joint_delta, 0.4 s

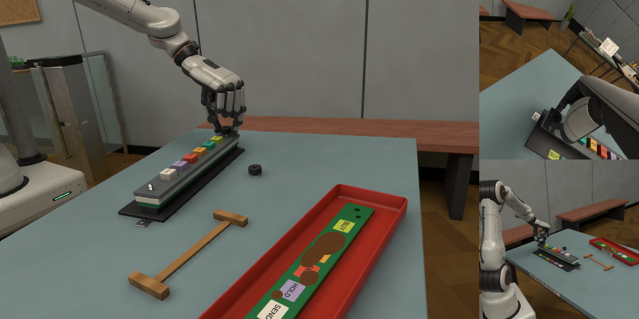R joints -52 13 108 -51 41 57, 485 439 927, 0 0 -100, 97 23 0, 14, tips 21 40 177, 22 88 178, 10 64 90, -14 61 80, -31 59 72. Torso joints 438. Base. Camera 1041 -253 1182, -56 74 -37, 81 57 -9

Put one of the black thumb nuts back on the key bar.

R498502497496508504506t501494500i500506500m500499501r500500500l500499501 B500500500
